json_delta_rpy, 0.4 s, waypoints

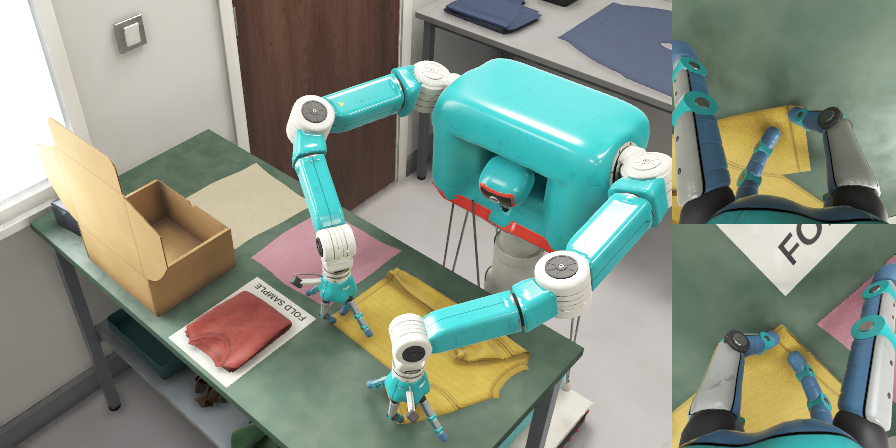R 496 -150 13, 0 0 -100, -100 0 0, 17, tips 0 -15 123, 92 0 112, 0 15 122, -92 0 112. L 595 128 14, 1 0 -100, 100 0 1, 16, tips 0 15 123, 91 0 113, 0 -15 123, -92 0 112. Base. Camera 1312 677 1257, -54 -54 -64, -69 72 -3

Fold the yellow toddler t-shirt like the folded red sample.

{"right": {"position": {"x": 0.1, "y": -0.5, "z": -2.8}, "rotation": {"roll": -0.1, "pitch": 0.1, "yaw": 0.0}, "grip": 0.18, "thumb": {"thumb_x": 0.0, "thumb_y": -1.5, "thumb_z": 1.1}, "index": {"index_x": 3.9, "index_y": 0.0, "index_z": -3.9}, "middle": {"middle_x": 0.0, "middle_y": 4.0, "middle_z": 2.1}, "ring": {"ring_x": -3.9, "ring_y": 0.0, "ring_z": -3.9}}, "left": {"position": {"x": 0.5, "y": 0.1, "z": -3.1}, "grip": 0.18, "thumb": {"thumb_x": 0.0, "thumb_y": 2.0, "thumb_z": 0.0}, "index": {"index_x": 3.3, "index_y": 0.0, "index_z": -3.3}, "middle": {"middle_x": 0.0, "middle_y": -3.5, "middle_z": 1.3}, "ring": {"ring_x": -3.4, "ring_y": 0.0, "ring_z": -3.2}}, "base": {"forward": 0.2, "left": 0.0, "turn_left": 0.0}}
